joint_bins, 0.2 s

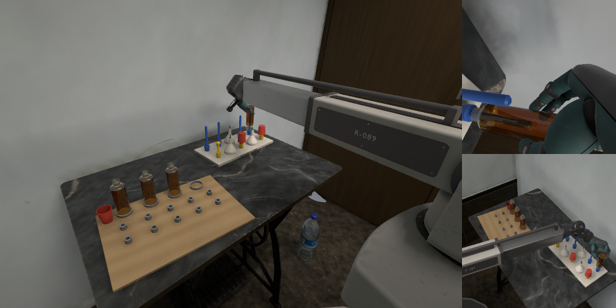R joints -3 88 294 -48 -55 6, 931 -91 142, -2 -70 -71, 100 -3 0, 32, tips 15 23 122, 24 70 123, 7 69 123, -8 29 64, -17 31 56. Torso joints 561. Base. Camera -5 488 499, 78 -40 -48, -45 -89 1

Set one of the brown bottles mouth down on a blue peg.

128 128 128 128 128 128 45 128 128 128 128 128 128 128 128 128 128 128 128 128 128 128 128 128 128 128
